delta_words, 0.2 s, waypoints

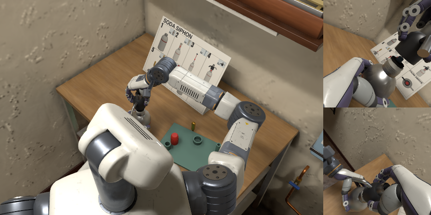R -97 1005 868, 1 100 0, -91 0 42, 42, tips 15 17 124, 24 73 125, 6 74 125, -10 43 56, -22 42 51. L -86 1135 873, 87 26 41, 42 1 -91, 71, tips 16 -4 125, 21 -90 126, 4 -91 126, -12 -92 122, -28 -91 109. Base. Camera 1240, -1 77 64, 100 1 0

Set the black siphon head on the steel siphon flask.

R right 1 down 11 tipaway 0 close 15t502522496i499489498m500489497r500500500l501499501 L right 0 tipaway 0 close 15t499473498i500513501m500505500r500506500l500500500 B500500500
